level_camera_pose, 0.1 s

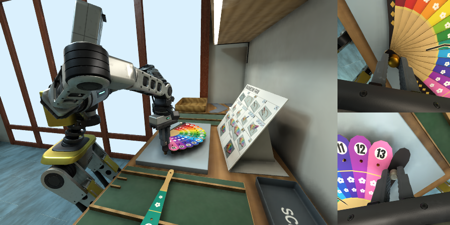R -27 288 580, 0 100 0, -71 0 -70, 14. L -40 290 755, 0 100 0, 64 0 -77, 20. Base. Camera 1186, -1 27 96, 100 4 0
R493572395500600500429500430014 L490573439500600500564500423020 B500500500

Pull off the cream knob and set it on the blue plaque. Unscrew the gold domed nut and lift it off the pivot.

R493571395500600500429500430000 L490574439500600500564500423000
